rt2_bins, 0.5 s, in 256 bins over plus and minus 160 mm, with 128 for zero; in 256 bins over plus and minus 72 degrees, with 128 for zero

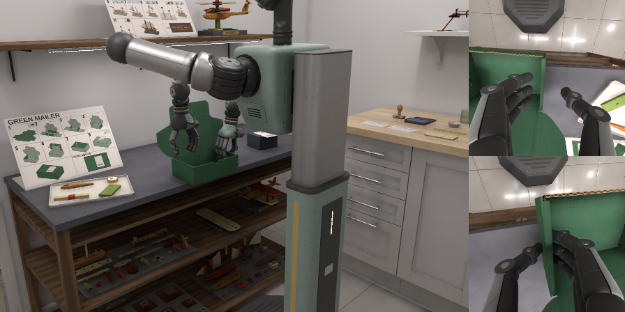R 450 -100 856, 2 20 -98, 5 98 21, 6, tips 0 -14 144, 23 9 146, 0 9 146, -23 9 146. L 431 142 947, 0 -2 -100, 5 100 -2, 46, tips 0 33 145, 23 -31 147, 0 -31 147, -23 -31 147. Base. Camera -847 1070 1423, 69 -65 -31, -69 -73 -1

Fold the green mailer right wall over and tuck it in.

0 175 128 128 128 128 130 255 128 128 128 128 128 128 128 128 128 128 128 128 128 128 128 128 128 128 162 128 128 128 128 128 128 128 128 128 128 128 128 128 128 128
